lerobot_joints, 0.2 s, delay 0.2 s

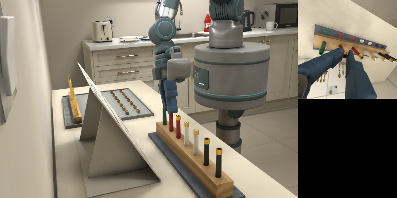R joints -36 45 107 42 22 -3, 459 391 127, 1 31 -95, -2 95 31, 11. Torso joints 275. Base. Camera 785 1216 444, -28 -91 -30, -95 30 -4
{"j1.pos": -36.3, "j2.pos": 45.4, "j3.pos": 106.7, "j4.pos": 42.2, "j5.pos": 21.5, "j6.pos": -3.2, "grip.pos": 13, "t1.pos": 275.3, "forward.pos": 0.0, "left.pos": 0.0, "turn_left.pos": 0.0}

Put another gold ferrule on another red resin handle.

{"j1.pos": -36.3, "j2.pos": 45.9, "j3.pos": 106.6, "j4.pos": 42.6, "j5.pos": 21.3, "j6.pos": -3.7, "grip.pos": 29, "t1.pos": 275.2, "forward.pos": 0.1, "left.pos": -0.2, "turn_left.pos": 0.0}
